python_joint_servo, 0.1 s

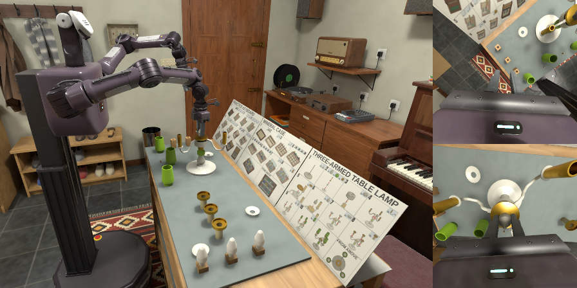R joints 109 -7 -120 55 -74 33 132, 574 28 219, -1 0 -100, 35 -94 0, 26. L joints 146 53 -136 89 -80 31 87, 529 362 370, 17 -11 -98, -53 -85 0, 23. Torso joints 759. Base. Camera 450 -1202 714, 15 90 -41, 99 -16 1
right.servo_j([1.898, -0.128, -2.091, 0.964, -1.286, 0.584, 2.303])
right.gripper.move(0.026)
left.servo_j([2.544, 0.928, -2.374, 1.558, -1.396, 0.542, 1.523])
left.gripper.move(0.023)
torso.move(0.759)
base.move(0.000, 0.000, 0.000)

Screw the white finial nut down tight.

right.servo_j([1.894, -0.130, -2.082, 0.956, -1.296, 0.579, 2.565])
right.gripper.move(0.041)
left.servo_j([2.544, 0.929, -2.374, 1.558, -1.396, 0.542, 1.522])
